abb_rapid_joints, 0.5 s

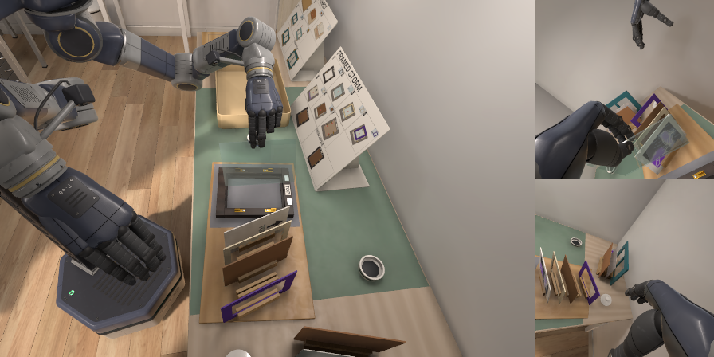R joints -63 83 53 105 -69 -97 -31, 485 -91 355, 0 0 -100, 100 0 0, 96, tips 15 -12 123, 21 106 124, 4 106 125, -13 107 122, -28 104 102. L joints 58 57 -44 88 90 -84 -44, 527 253 285, 23 -28 -93, -50 79 -36, 0, tips 15 -41 124, 24 -53 126, 6 -54 125, -10 -42 56, -22 -42 51. Torso joints 608. Base. Camera 732 -178 765, -22 57 -79, 89 45 8
T_ROB_R: MoveAbsJ [-62.9,83.1,52.7,104.7,-69.5,-97.3,-31.0], vmax, fine, tool0;
T_ROB_R: g_MoveTo 96.0;
T_ROB_R: Set_thumb [14.9,-12.0,123.1];
T_ROB_R: Set_index [21.1,105.6,124.2];
T_ROB_R: Set_middle [3.9,106.3,125.3];
T_ROB_R: Set_ring [-12.6,106.7,121.6];
T_ROB_R: Set_little [-28.2,104.4,102.2];
T_ROB_L: MoveAbsJ [58.3,57.2,-44.4,88.2,89.9,-84.3,-44.4], vmax, fine, tool0;
T_ROB_L: g_MoveTo 0.0;
T_ROB_L: Set_thumb [14.8,-41.0,123.9];
T_ROB_L: Set_index [23.9,-52.8,125.7];
T_ROB_L: Set_middle [5.8,-54.0,124.7];
T_ROB_L: Set_ring [-10.1,-42.2,56.2];
T_ROB_L: Set_little [-22.0,-42.1,51.0];
Set_torso [608.1];
Set_base [0.0,0.0,0.0];

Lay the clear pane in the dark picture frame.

T_ROB_R: MoveAbsJ [-63.0,82.9,52.8,104.8,-69.3,-97.1,-31.0], vmax, fine, tool0;
T_ROB_L: MoveAbsJ [64.4,43.8,-47.8,81.7,89.4,-84.4,-66.6], vmax, fine, tool0;
T_ROB_L: Set_thumb [17.1,-57.2,117.2];
T_ROB_L: Set_index [21.4,-43.2,121.8];
T_ROB_L: Set_middle [5.4,-47.0,121.2];
T_ROB_L: Set_ring [-10.6,-41.7,56.8];
T_ROB_L: Set_little [-21.7,-42.1,50.8];
Set_torso [609.2];
Set_base [0.1,0.0,0.0];
